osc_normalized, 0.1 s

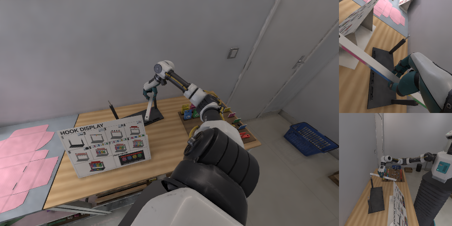R 469 -488 262, 2 0 -100, 80 60 1, 15, tips 17 31 125, 20 62 126, 3 60 125, -10 40 66, -21 39 59. Base. Head -56 46. Camera 37 -73 732, 39 -57 -72, -82 -57 0

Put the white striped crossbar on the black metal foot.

[0.010, -0.005, 0.082, 0.000, 0.000, 0.000, 1.00, 0.000, 0.000, 0.000, 0.000, 0.000, 0.000, 0.000, 0.000, 0.000, 0.000, 0.000, 0.000, 0.000, 0.000, 0.000, 0.000, 0.000, 0.000, 0.000, 0.000]
